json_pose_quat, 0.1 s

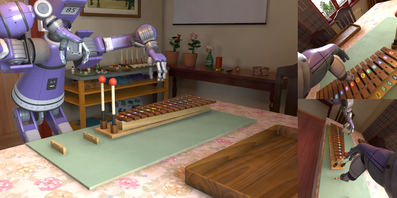R 411 -74 318, 0 0 -100, 50 87 0, 60, tips 15 10 124, 24 84 125, 6 84 125, -10 40 66. L 523 279 227, 0 0 -100, -99 15 0, 55, tips 15 -12 125, 24 -82 126, 6 -82 125, -10 -40 66. Base. Camera 1508 -682 448, -71 66 -23, 68 73 0
{"right": {"position": [0.411, -0.074, 0.318], "rotation": [0.002, -0.259, -0.966, -0.001], "gripper": 0.060, "thumb": [0.015, 0.010, 0.124], "index": [0.024, 0.084, 0.125], "middle": [0.006, 0.084, 0.125], "ring": [-0.010, 0.040, 0.066]}, "left": {"position": [0.523, 0.279, 0.227], "rotation": [0.003, 0.651, -0.759, 0.001], "gripper": 0.055, "thumb": [0.015, -0.012, 0.125], "index": [0.024, -0.082, 0.126], "middle": [0.006, -0.082, 0.125], "ring": [-0.010, -0.040, 0.066]}, "base": [0.000, 0.000, 0.000]}

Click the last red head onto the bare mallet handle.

{"done": true}
